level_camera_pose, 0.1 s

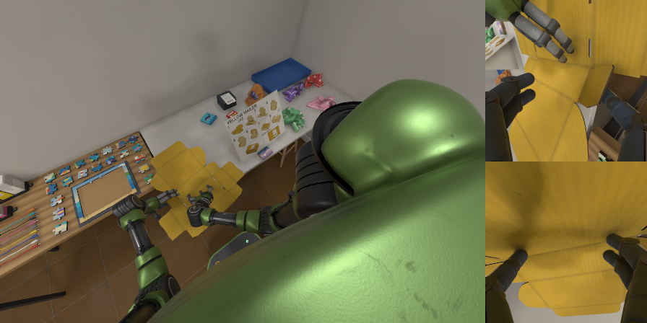R -249 904 325, -47 69 56, -80 -7 -59, 100, tips 0 -59 145, 12 58 146, -12 56 147. L -369 838 266, 52 67 54, -60 73 -33, 81, tips 0 50 145, 12 -48 146, -12 -48 147. Base. Camera 925, 0 86 50, 100 0 0
R438726331453569556420493441100t500500500i500500500m500500500 L408709316552567554440573467081t500500500i500500500m500500500 B500500500

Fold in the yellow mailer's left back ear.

R438727331453569555420493441097t500502500i500498501m500501500 L416705320556560557455580460080t500498500
